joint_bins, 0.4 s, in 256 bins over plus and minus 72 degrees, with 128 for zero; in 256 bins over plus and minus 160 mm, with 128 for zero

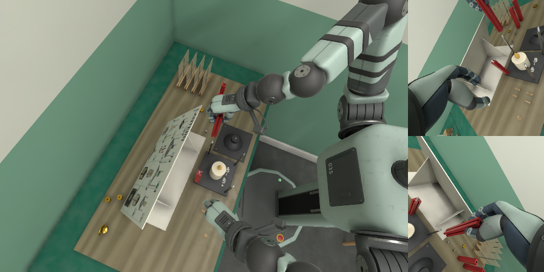R joints 156 20 45 116 51 -11 1, 491 -127 328, 0 -1 -100, 100 -6 0, 13, tips 13 25 105, 20 51 106, 5 51 105, -8 36 47. L joints 162 29 22 124 14 -13 -42, 455 141 290, 0 0 -100, -78 63 0, 39, tips 13 -14 104, 20 -66 105, 6 -66 105, -8 -34 55. Torso joints 727. Base. Camera 540 168 880, -2 -39 -92, -99 -14 8

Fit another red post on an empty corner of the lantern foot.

126 117 131 124 135 125 147 1 128 128 128 128 128 128 128 128 128 128 128 128 128 128 128 128 128 128 128 125 128 128 128 128 128 128 128 128 128 128 128 128 128 128 128 128
